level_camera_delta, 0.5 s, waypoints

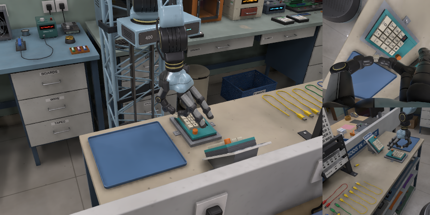R 62 615 905, 8 100 -4, 84 -9 -53, 10, tips 0 -18 158, 30 115 164, 0 15 160, -30 116 164. Camera 686, 1 55 84, 100 -1 0

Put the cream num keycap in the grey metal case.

R538497498500589500490t500502499i500500500m500498499r500500500
